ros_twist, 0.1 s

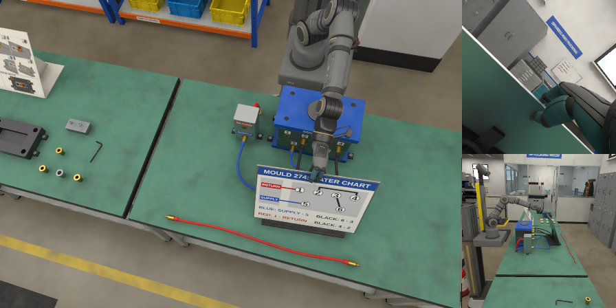R 670 115 264, 43 -1 -90, 90 -1 43, 0, tips 12 34 104, 18 44 105, 1 46 106. Base. Camera 1067 21 1268, -37 -17 -91, -27 96 -7

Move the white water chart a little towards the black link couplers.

twist: {linear: {x: 0.000, y: 0.000, z: 0.000}, angular: {x: 0.00, y: 0.00, z: 0.00}}
gripper: {position: 0.000}
thumb: {thumb_x: 0.000, thumb_y: 0.000, thumb_z: 0.000}
index: {index_x: 0.000, index_y: 0.000, index_z: 0.000}
middle: {middle_x: 0.000, middle_y: 0.000, middle_z: 0.000}
cmd_vel: {linear: {x: 0.000, y: 0.000}, angular: {z: 0.00}}
